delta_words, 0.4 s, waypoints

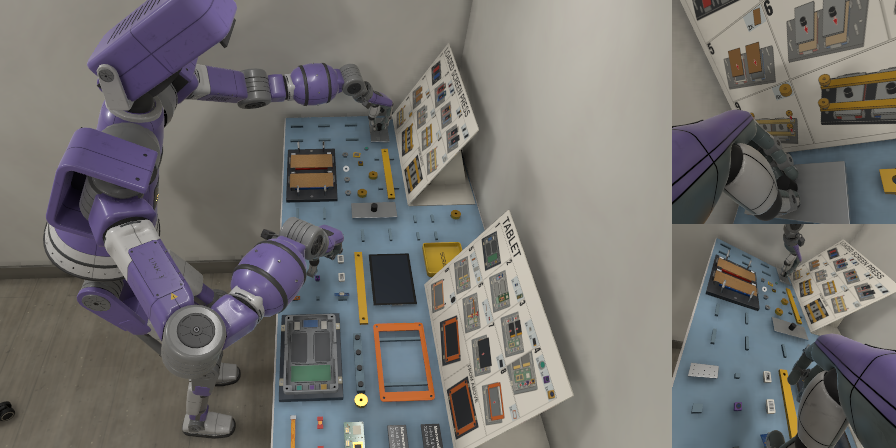R -31 990 796, -1 100 1, 47 0 88, 36, tips 15 11 112, 15 82 114, 6 43 74, -10 40 66. L 141 1083 1426, 0 100 0, -85 0 -53, 13, tips 15 -30 124, 24 -56 126, 6 -61 125, -10 -40 66. Base. Camera 1112, 0 74 68, 100 0 0

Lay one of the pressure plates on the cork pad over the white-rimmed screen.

R right 0t500500500i499500499m500500500r500500499 L up 10 close 13t501490498i498502499m500506498r500500495
